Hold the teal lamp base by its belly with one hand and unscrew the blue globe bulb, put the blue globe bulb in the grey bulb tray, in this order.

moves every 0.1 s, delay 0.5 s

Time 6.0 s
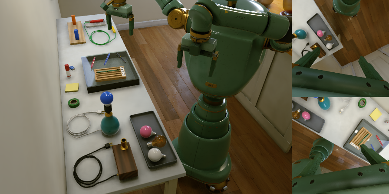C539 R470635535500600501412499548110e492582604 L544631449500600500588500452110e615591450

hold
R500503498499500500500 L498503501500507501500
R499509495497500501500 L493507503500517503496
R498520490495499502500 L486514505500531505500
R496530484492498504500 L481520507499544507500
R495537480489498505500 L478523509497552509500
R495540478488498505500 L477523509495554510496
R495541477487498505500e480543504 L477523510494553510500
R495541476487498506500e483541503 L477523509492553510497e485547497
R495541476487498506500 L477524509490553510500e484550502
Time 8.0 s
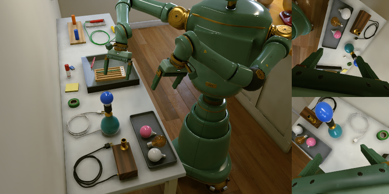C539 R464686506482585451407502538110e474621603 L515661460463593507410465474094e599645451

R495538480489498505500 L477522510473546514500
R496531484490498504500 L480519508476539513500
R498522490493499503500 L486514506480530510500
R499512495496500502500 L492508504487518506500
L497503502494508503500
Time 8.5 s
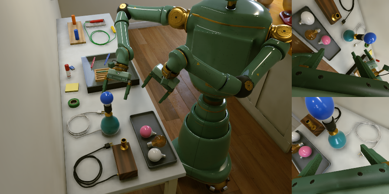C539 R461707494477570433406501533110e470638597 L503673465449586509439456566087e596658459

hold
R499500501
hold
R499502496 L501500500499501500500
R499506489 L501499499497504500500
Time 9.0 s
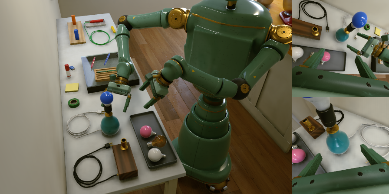C539 R461717489476561425405501531110e471649594 L496679467441580510482475595087e596663462

R497512479 L502499498495507501500
R496518471501500501500 L503498498493510501500
R495520469 L503498498492511501500e501501499
R494520472 L503498498492512501500
R494518478500501500500 L503498498492511501500
R495514483 L503498498493510501500
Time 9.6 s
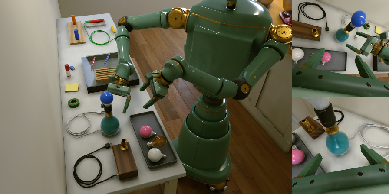C539 R460719486475561425405500531110e472654590 L496679467441580510486478597087e597662461

R497510488 L502498498494507501500
R498506493 L501499499496505501500
R498502497500500500500 L501499500
R499500499
R500500500
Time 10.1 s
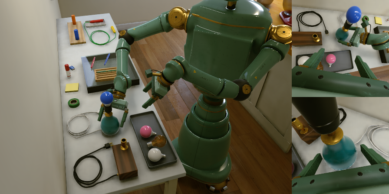C539 R457729471475562425405499532110e473666577 L498678466441580510506492600087e597662460

R501500500500500500460
hold
hold
hold
hold
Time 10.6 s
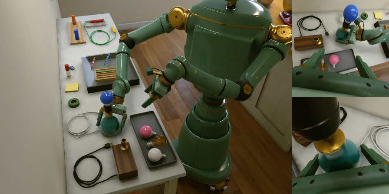C539 R455731468475562425405499532110e474667575 L498678465441580510512497599087e598662460

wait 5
R501498501501500503500 L501499500
R502496501502500507500
R503493500502500512500
R504491500502500515500e504506500
R505490499503500517500
R506490499503500519500 L501499501
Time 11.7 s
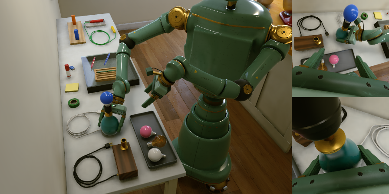C539 R456731468475562425405499532095e474667575 L498678465441580510512497599087e598662460

R508491499503500519500
R508491500503500519500
R507491499503500518500
R507493499503500516500
R506495500502500513500
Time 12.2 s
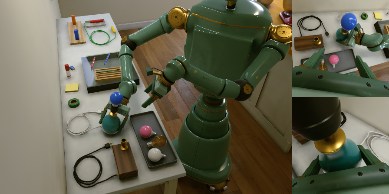C539 R458728468458556429410471531095e477671575 L498678465441580510512497599087e598662460

R505497500501500509500
R503498501501500505500
hold
R501498500
hold
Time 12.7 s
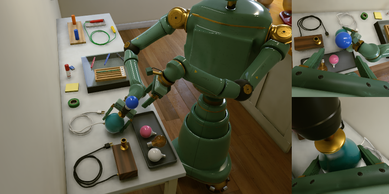C539 R461725467442544431423443529095e481678573 L498678465441580510512497599087e598662460

L500500501
L496505502499501500500
L490511504499501500496
L483518505499501500500e490496507
L478522507499501501490e489490506
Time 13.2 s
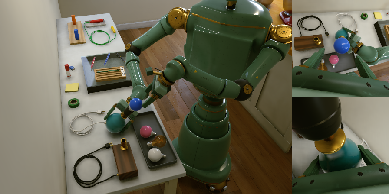C539 R461725467440542432425440528095e482679572 L498678465441580510512497599087e598662460

L479523505499501501500e489488506
L483520504499501501497e489490507
L489515502e492495506
L494509501
L498503500
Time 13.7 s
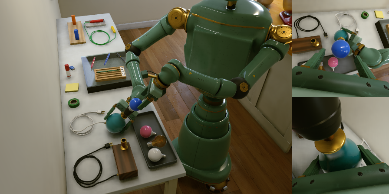C539 R461725467440542432425440528095e482679572 L493684467441580510514498599075e595661462

R501497501 L500500501
L500499501
L500499501500500500479
hold
hold
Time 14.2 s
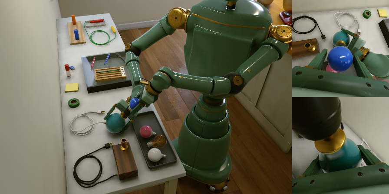C539 R461725467440542432425440528095e482679572 L485692468441580510515499599072e590657465

hold
L501499500502497500492
L501499500514482498500
L501499500527464496500
R501498501498501501500 L501499501533454495500
L501499501534453495500
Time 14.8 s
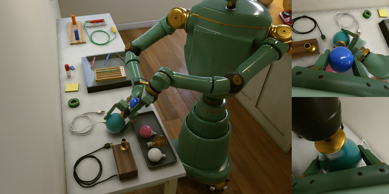C539 R461725467440542432425440528095e481679572 L485692468441580510515499599058e590657466

R501498501 L501499500534453495500
L501499500534453495500
L501499500533454495500e500501501
L501499501533454495500e501498498
R501497501499500499500 L501498500534453495500
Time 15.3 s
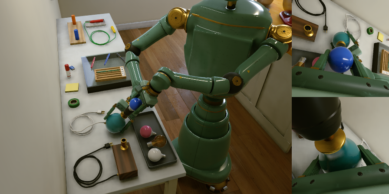C539 R461725467440542431425440528095e482679572 L485692468441580510458458581058e590659467

L501499500534454495500
L501499500534454495500e501501498
L501499500533453496500
R501498500 L501499499533452496500
L501498499533453496500e502503500
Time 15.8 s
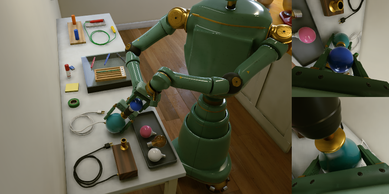C539 R461725467440541431426439528095e482679572 L485692468441580510419442490058e590659468

L501499499533453496500e503498496
L501499498532453495500
L501499498532452495500
L501500499532452495500e501502499
L501500499532452495500e502499496
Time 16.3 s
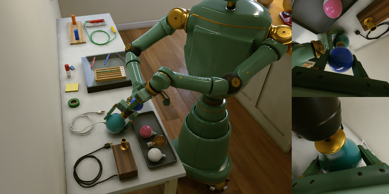C539 R461725467440541431426439528095e482679572 L485692469442580511461484409058e589660468

L502500498532453494500
L502500498533453493500
L502500499533453493500e500498498
L502500500533453493500
L502500499533454493500
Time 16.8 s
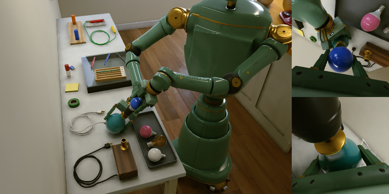C539 R461725467440541431425440529095e482679572 L485692469440579511541543420058e590660468

L502500500533454493500
L502499501533454493500
L502499502534454494500e498502504
L501499501532457495500
L501499500521471497500
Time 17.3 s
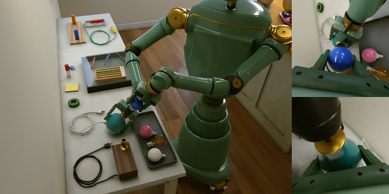C539 R461725467440542431425440529095e482679572 L485692468440579511580559510058e590661468

L501499501509487499514
L501499501503496500500
L500499501501498500500
hold
hold
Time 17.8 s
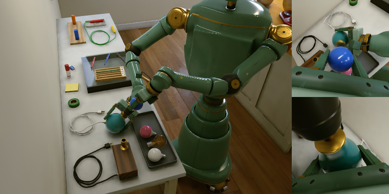C539 R461725467440541431425440529095e482679572 L486692468441580510547524585058e589662470

L501499500
hold
hold
L501499501
L501499501493510501500
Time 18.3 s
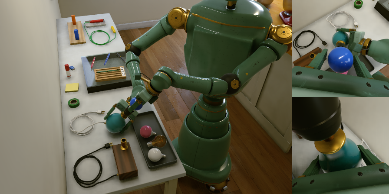C539 R461725467440541431425440529095e482679572 L486692468441580510543521588072e589662471

L501499501480528503500
L501499500470541505500
L501499500466546505500
L501499500466546505500
L501499501467546505500
L501499500466547506500
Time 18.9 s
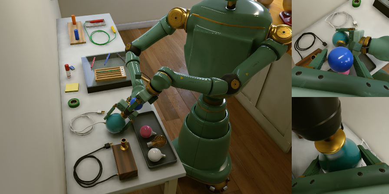C539 R461725467440541431425440529095e482679572 L486692468441580510557533575072e589662470

L501499500466547506500
L501499500467546505500
L501499501466546505500
L501499501466546505500
L501499500466546505500e501493494
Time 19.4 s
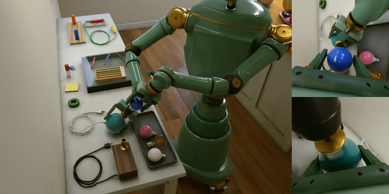C539 R461725467440541431425440529095e482679572 L486692468441580510578560481072e590660467

L501499500466546505500
L501499500466546505500
L500499501467546505500
L501499501466546505500
L501499501466546505500
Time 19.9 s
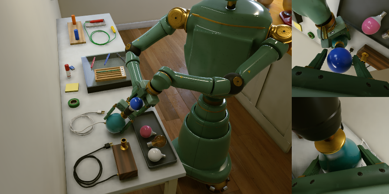C539 R461725467440541431425440529095e482679572 L486692468441580510529533410072e590658466

L501499500466546506500
L501499500466546505500
L501499500466546505500
L500499501466546505500
L501499500467546505500
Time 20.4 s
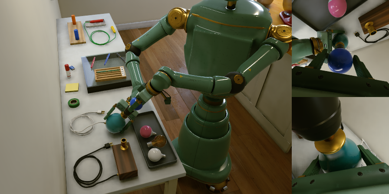C539 R461725467440541431425440529095e482679572 L486692468441580510443467425072e591655464

L501499501467546505500
L501499500466547506500
L500499500466547506500
L501499500466546505500
L501499501466546505500
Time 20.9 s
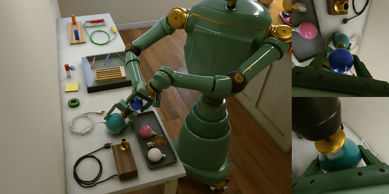C539 R461725467440541431425440529095e482679572 L486692468441580510422440518072e591654463

L501499501466546506500
L501499501474536505500
L501499501486520502500
L501499501495507501480
L500499501498502501500
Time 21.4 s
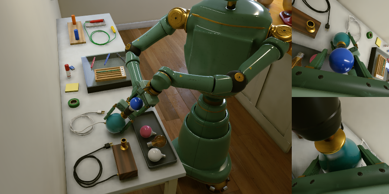C539 R461725467440541431425440529095e482679572 L486692468441580510471468590072e591653463

L501499500499501500500
hold
hold
R501497501500499500500 L501499501500500500492
hold
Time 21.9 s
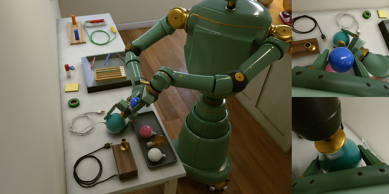C539 R461725467440541431425440529095e482679572 L486692468441580510514498599059e591653462

hold
hold
L501500500513481498500e500497499
L501500500527463496500
L501499500533454495500
L501499500533454495500
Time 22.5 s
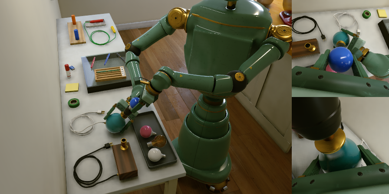C539 R461725467441542431425440528095e481679572 L486692468441580510515498599058e591653462

R501498501 L500499500533454495500
L501500500534453495500
L501500500534453494500
L501499500534454494500
L501499500533454495500
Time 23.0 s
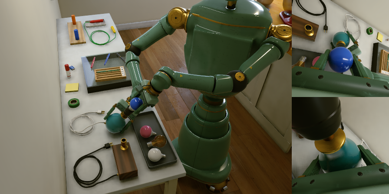C539 R461725467441542431425440528095e482678572 L486692468441580510458458581058e591653462

L501499501533454495500e501501499
L501499501534453495500
L501499500534453496500
L500499500533453496500
L500499499533453496500
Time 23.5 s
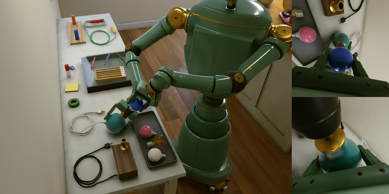C539 R461725467440541431426439528095e482679572 L486692468441580510419442490058e591654463

L500499499533453496500
L501499498532453496500
L501499498532452495500
L501500499532452494500e500502501
L501500499532453494500
